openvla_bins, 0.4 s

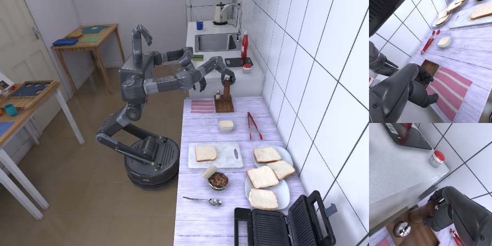R 314 -295 1622, 7 78 62, 91 -30 27, 38, tips 15 20 124, 21 73 125, 3 73 125, -12 66 122, -27 69 110. L 97 -245 1590, 7 77 63, -85 -29 45, 35, tips 15 -22 124, 21 -71 126, 4 -72 125, -12 -72 122, -27 -74 109. Base. Camera 953, -7 -78 -62

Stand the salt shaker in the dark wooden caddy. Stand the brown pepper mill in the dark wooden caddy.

128 129 127 128 128 128 68 127 101 136 129 145 132 127 139 131 128 128 128 128 129 128 128 128 128 128 128 128 94 128 128 128 128 128 128 128 128 128 128 128 128 128 128 128 128 128 128
